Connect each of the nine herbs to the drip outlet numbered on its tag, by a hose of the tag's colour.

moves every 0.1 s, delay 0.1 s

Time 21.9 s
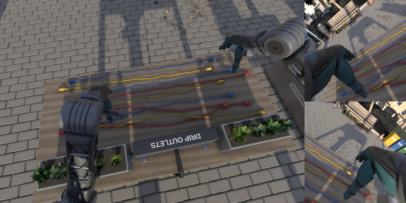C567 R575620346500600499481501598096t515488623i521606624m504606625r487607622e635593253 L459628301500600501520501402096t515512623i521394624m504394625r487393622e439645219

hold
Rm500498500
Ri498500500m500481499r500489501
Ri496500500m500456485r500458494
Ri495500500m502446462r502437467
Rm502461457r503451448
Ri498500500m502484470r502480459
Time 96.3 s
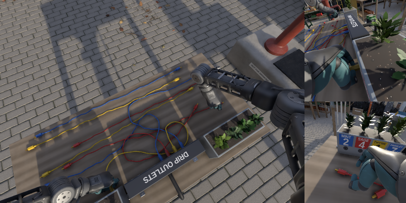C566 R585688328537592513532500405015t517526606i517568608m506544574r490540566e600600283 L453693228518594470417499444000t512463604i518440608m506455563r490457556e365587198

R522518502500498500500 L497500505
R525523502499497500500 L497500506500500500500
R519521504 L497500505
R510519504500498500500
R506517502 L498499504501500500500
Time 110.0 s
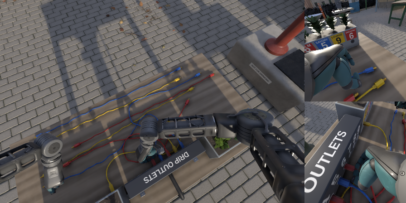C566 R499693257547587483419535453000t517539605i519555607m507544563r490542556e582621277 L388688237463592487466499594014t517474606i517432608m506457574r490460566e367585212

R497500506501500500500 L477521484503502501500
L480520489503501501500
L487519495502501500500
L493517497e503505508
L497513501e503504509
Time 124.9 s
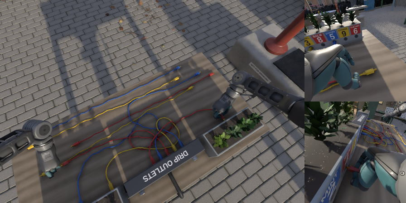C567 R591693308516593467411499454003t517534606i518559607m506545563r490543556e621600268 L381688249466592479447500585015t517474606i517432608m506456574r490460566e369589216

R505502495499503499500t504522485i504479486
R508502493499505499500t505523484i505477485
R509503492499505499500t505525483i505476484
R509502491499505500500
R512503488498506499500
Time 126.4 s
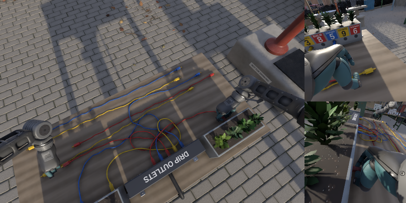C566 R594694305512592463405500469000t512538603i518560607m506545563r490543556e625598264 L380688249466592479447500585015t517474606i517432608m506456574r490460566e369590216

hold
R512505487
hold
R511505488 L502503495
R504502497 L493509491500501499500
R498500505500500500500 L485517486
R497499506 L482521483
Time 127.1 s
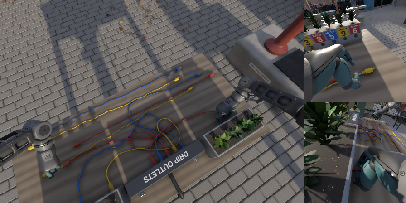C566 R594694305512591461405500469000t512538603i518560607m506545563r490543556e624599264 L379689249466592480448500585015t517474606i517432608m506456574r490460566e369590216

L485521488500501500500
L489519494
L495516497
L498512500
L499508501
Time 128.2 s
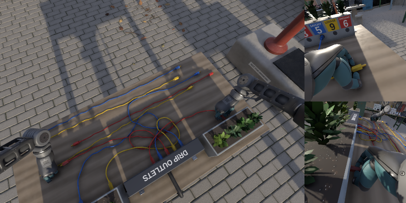C567 R593694306512592462405500469000t514537603i518559608m506545563r490543556e623599266 L372701243466592480449500586014t518473605i517433607m506456574r490460566e370594216

R500499502t500498500i500502500 Li501505500
R500499501500500500500t500496501i500503499 L500500500t499497500i500505500
Rt501491501i500506499m500499503r500499502 Li500505500
Rt502490502i499506499m500499506r500499505 Lt499498500i500505500
Rt502494502m500498507r500498506 Lt500499499i501503498
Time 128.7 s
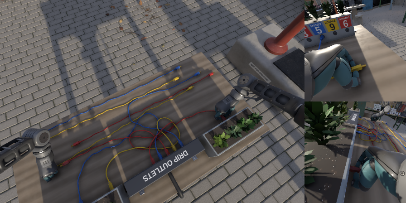C567 R594694306512592462405500469010t514530605i518565608m506544565r490542557e623599265 L372701243466592480449500586006t518469606i518440608m506456574r490460566e370594216

Rt502498501i499501500m500500506r500499506 Lt501491496i502509495m500500497r500500497
Rm500500505r500499505 Lt502485492i503514491
Ri500499500 Lt502484492i503515491m500500497r500500497
R500499501m500500502 L501498500t502482491i503516491m500500497r500500497
R499493503 L504488501t502484492i503514493m500500497
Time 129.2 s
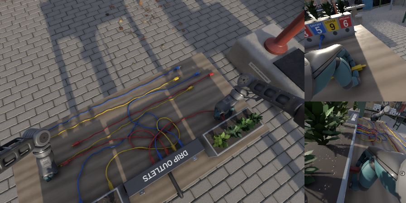C567 R593694306512592462405499469015t517526606i517568608m506543573r490540565e623599265 L372701243467592480449500586003t518467606i519443606m507456571r490460563e370594216

R497485506 L509477504501498500500t501488494i502510496m500500497r500500497e494486495
R495475508501499500500 L525467507501493501500t500492496i501507498m500500497r500499497
R492467507502498501500 L543463510502488502500t501492496m500500497
R488460492505496502500 L555461511502484503500i501507497m500500497r500499497
R483456475508494503500 L557461511503483503500t502490494i502509495m500500497
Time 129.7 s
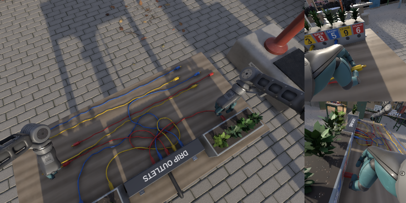C567 R591682309512592464405499468015t517526606i517568608m506543574r490540566e626595265 L385687246467592479439497580003t518467607i518442608m507456566r490459558e368589213

R479455464510492504500 L557462511503483502500t501488493i502511494m500499498r500499498
R477456462510491505500 L557464511502483502500t501486492i502512493e499491505
R477456462510491505500 L558468514502482503500t502484491i503514493m500499499r500499499
R477455462510491505500 L560474517502482503500t502483489i503515491
R478455461509492506500 L564484520502482503500t502482489i503516491
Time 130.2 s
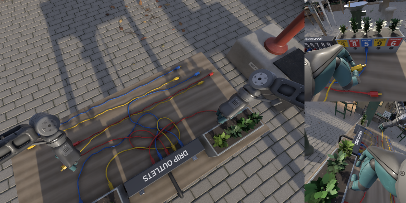C567 R580660292509598483411500454015t517526606i517568608m506543574r490540566e640580249 L414668252470592474419490557003t517467607i518443607m507455563r490457556e367584215

R478456461509491506500 L565492523502483503500
R478456461509491507500 L565498525501483504500t503483489e519511538
R480459464508492506500e507479469 L564502525501483504500e522511539
R487474477505495504500 L564503525501483504500e526512539
L564503525502483503500e528512537
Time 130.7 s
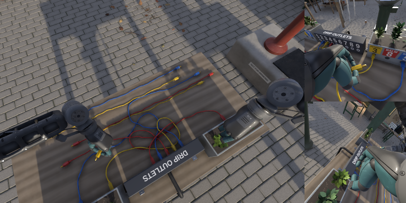C567 R569638274501600500419501442015t517526606i517568608m506543574r490540566e646566232 L448666264473591467406483530003t518466606i520442607m507455563r490457555e375589232

R499499499 L563503526502483503500
L561504525502483504500
L557506521501485503500
L551507519501486503500
L544508517501488503500e530506522
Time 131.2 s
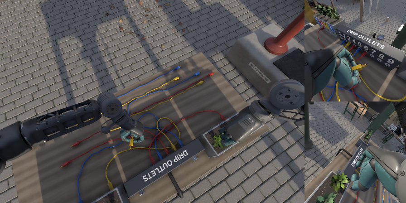C567 R568637273500600500419500441015t517526606i517568608m506543574r490540566e646565230 L479667276478590462403477503003t518466606i520442607m507455563r490457555e392596250

L539509514501489502500e529505519
L533510512501491502500
L530511510500492502500
L528511509500492502500t503485491i502514492
L528510509500492501500t502489493i501510495r500499500
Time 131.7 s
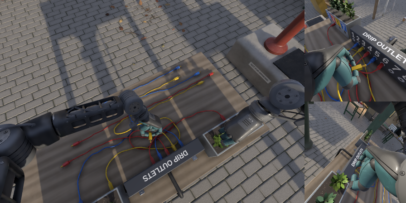C567 R568637273500600500419500441015t517526606i517568608m506543574r490540566e646565230 L498672282481589458405473486003t518466606i519442607m507455563r490457555e407599259

L527510509501492501500t501493496i500507498m500500499
L528510509501492502500
L528511509500492502500i501507497e526503509
L528511509500492502500m500500501
L527510509500492502500
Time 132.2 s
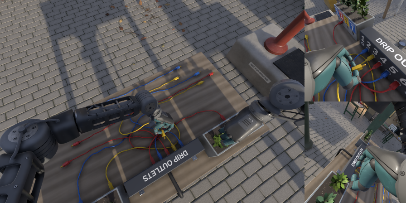C567 R568637273500600500419500441015t517526606i517568608m506543574r490540566e646565230 L512677287485588455409470472004t519467606i518441608m507455562r490456555e419603263

L528510508500493501500
L528510509500493501500
L528510509500492502500
L528510509500492502500
L527511508500493502500
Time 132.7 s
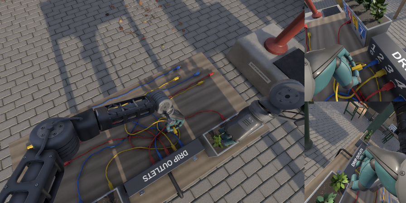C567 R568637273500600500419500441015t517526606i517568608m506543574r490540566e646565230 L527682291488587453414467461004t519467606i518441608m507455563r490456555e434606265

L524515502501494501500e525514494
L519517497501496501500e519518490
L510513495t500491495i502509495e510514491
Lt500492496i501508496
R500500501
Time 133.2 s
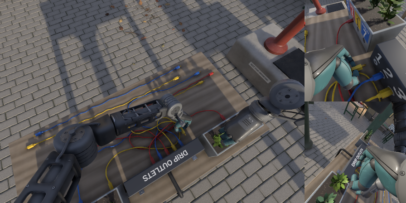C567 R568637273500600500419500441015t517526606i517568608m506543574r490540566e646565230 L536689291490587452418466455003t519467606i518442608m507455563r490456555e445612262

hold
hold
L505505493e502507495
L509509486500502500500e506514491
L511508482e506513491
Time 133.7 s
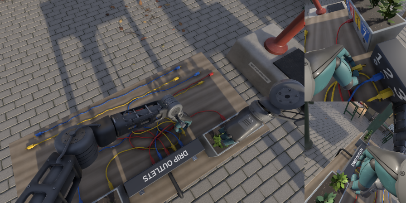C567 R568637273500600500419500441015t517526606i517568608m506543574r490540566e646565230 L537690290490587452418466455004t518467606i518442608m507455563r490456555e446613261

L510504484e503510492
L507501489e501509493
L505501491e501508494
L504500492e500505496
L504500494
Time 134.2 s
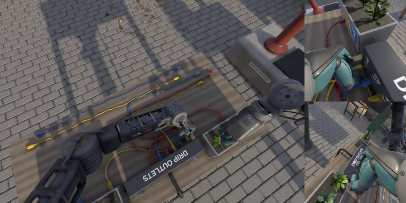C567 R568637273500600500419500441015t517526606i517568608m506543574r490540566e646565230 L541692283489587452417466456004t518467606i518442608m507455563r490456555e447618257

L503500495499501499500t501491495i502509496
Lt502489494i502510495
Lt502488493i502512494
L502501496500500500500t502486492i502514492
Lt502485491i503515491
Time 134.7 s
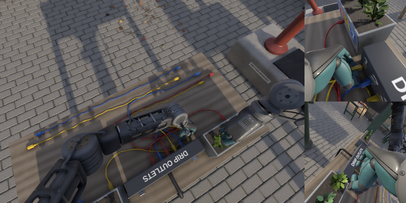C567 R568637273500600500419500441015t517526606i517568608m506543574r490540566e646565230 L542692282490587452417466456003t517466606i518442608m507455563r490456555e448619257

Lt503483490i503517490
Li500517490
L501500495500500500500t504480487i503519488
L502501493501497500500t505476484i505522485
L504501490501495501500t505475483i505523484
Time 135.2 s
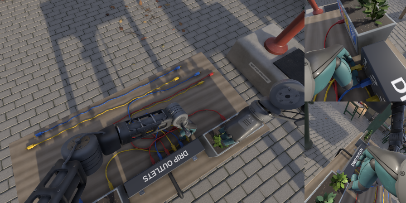C567 R568637273500600500419500441015t517526606i517568608m506543574r490540566e646565230 L542692282490587452417466455002t517466605i518442607m507455563r490456555e447619257

L505502487500496500500t506474483i506524483
L507501486500497500500i506525483
L507501483500495500500
L509501480501494500500e498508493
L510500479t506476484i506525482e499510491
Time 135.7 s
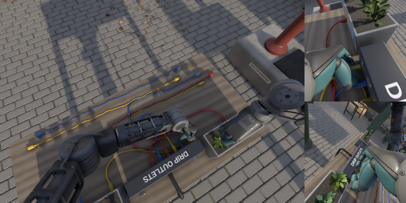C566 R568637274500600500419500441015t517526606i517568608m506543574r490540566e646565230 L542692280493588453422466447001t515464605i518441608m507455563r490456555e445620256

L510500480499499500500e502509492
L510501480
L509502480499501499500
L510502480
L511503480499501499500
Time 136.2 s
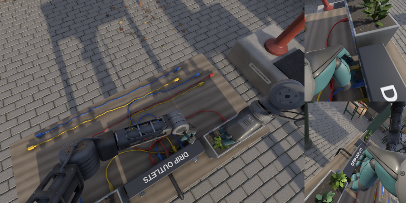C566 R568637274500600501419500441015t517526606i517568608m506543574r490540566e646565230 L543692278495588453425466443000t513463604i518441608m507455563r490456555e444623253

L510502484
L511501483500501500500
hold
L511501483499501499500
hold
